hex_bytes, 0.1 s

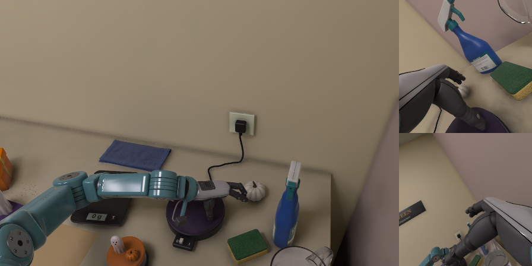R 40 476 55, -49 3 87, 80 -37 46, 96, tips 15 -12 123, 21 106 124, 4 106 125. L 28 733 559, 31 94 11, -89 33 -31, 96, tips 16 9 124, 21 -106 124, 4 -106 125. Camera 803, -4 63 78, 100 7 0

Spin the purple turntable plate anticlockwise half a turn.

8008008008008008000008008008008008008008008008007F87F280B8038057FC0007F68107FC800800800800800800
